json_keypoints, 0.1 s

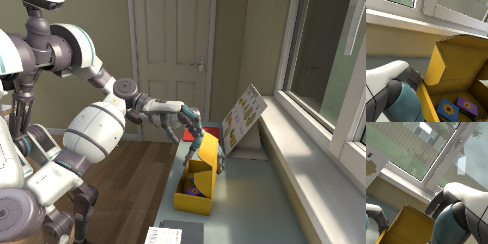R 689 -16 1011, 50 0 -87, 87 0 50, 71, tips 21 12 153, 30 104 154, 6 104 154. L 745 59 843, -2 -71 -70, -100 4 -1, 118, tips 22 14 151, 30 -128 154, 6 -120 156. Base. Camera 858 -682 1346, -24 89 -39, 96 27 1
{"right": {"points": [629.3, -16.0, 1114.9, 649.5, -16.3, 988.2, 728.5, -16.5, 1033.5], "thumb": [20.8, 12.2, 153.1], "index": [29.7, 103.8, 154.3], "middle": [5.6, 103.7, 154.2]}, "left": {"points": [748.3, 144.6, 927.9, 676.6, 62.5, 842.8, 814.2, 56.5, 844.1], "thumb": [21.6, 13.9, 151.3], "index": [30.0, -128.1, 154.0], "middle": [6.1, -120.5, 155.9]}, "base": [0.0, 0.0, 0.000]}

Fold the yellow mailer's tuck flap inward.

{"right": {"points": [630.3, -16.2, 1114.2, 649.8, -16.6, 987.2, 729.7, -17.0, 1032.8], "thumb": [20.9, 11.2, 153.1], "index": [29.6, 104.5, 154.3], "middle": [5.7, 104.4, 154.0]}, "left": {"points": [748.9, 143.7, 924.4, 683.7, 61.3, 839.9, 806.7, 55.9, 839.9], "thumb": [21.9, -3.1, 154.2], "index": [28.8, -116.0, 156.9], "middle": [6.2, -115.9, 156.0]}, "base": [-0.1, 0.0, 0.000]}
